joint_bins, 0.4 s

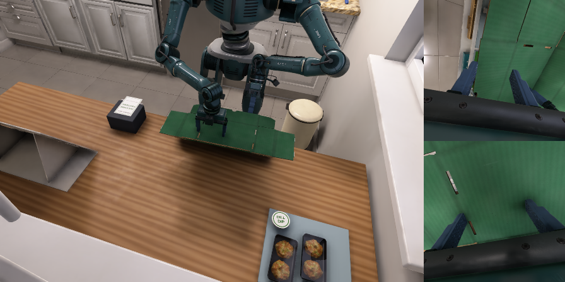R joints 45 6 -66 75 -137 91 -124, 444 8 815, 0 0 -100, -4 100 0, 100. L joints 63 38 -127 135 7 -88 29, 278 148 839, 51 2 -86, 86 3 51, 56. Torso joints 470. Base. Camera 1184 208 1621, -64 -17 -75, -29 96 3

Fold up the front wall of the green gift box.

129 127 128 127 128 128 127 233 127 129 128 127 127 130 126 129 127 128 128 128
